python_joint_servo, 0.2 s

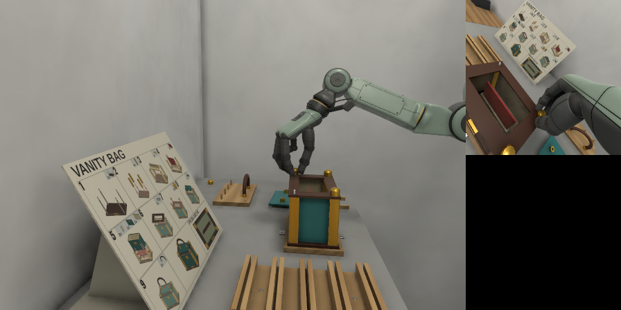R joints -6 10 103 16 -80 -25, 608 130 155, -1 0 -100, 84 55 -1, 11, tips 19 39 149, 32 69 150, 8 70 149, -13 50 69. Torso joints 784. Base. Camera 389 1086 373, 38 -91 -18, -92 -39 -1
arm.servo_j([-0.106, 0.183, 1.796, 0.280, -1.403, -0.435])
arm.gripper.move(0.011)
arm.move_thumb(0.019, 0.039, 0.149)
arm.move_index(0.032, 0.069, 0.150)
arm.move_middle(0.008, 0.070, 0.149)
arm.move_ring(-0.013, 0.050, 0.069)
torso.move(0.784)
base.move(0.000, 0.000, 0.000)

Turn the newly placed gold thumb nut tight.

arm.servo_j([-0.180, 0.148, 1.845, 0.069, -1.358, -0.101])
arm.gripper.move(0.000)
arm.move_thumb(0.021, 0.056, 0.144)
arm.move_index(0.030, 0.060, 0.147)
arm.move_middle(0.007, 0.064, 0.147)
arm.move_ring(-0.013, 0.050, 0.068)
base.move(0.000, 0.000, -0.001)
